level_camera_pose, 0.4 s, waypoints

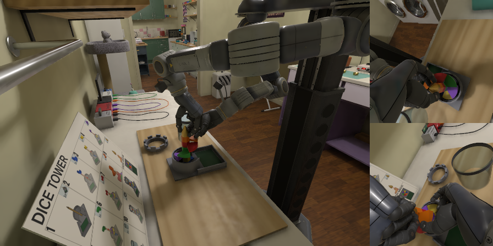R 8 373 621, -59 42 -69, -60 36 72, 35, tips 17 12 125, 15 81 126, 6 43 74, -10 40 66, -21 39 59. L -10 335 587, -24 97 8, -93 -25 28, 21, tips 15 -27 124, 23 -63 125, 6 -62 125, -10 -43 55, -22 -42 51. Base. Camera 502, -2 46 89, 100 4 0
R502593405441542431440536572035t500500500i500500500m500500500r500500500l500500500 L497584397476597508407475528021t500500500i500500500m500500500r500500500l500500500 B500500500

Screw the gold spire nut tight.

R502595406441544432441534573020t485513497l500500499 L497584397475597507407474528032t500504500i500494500m500493500r500502506l501503503
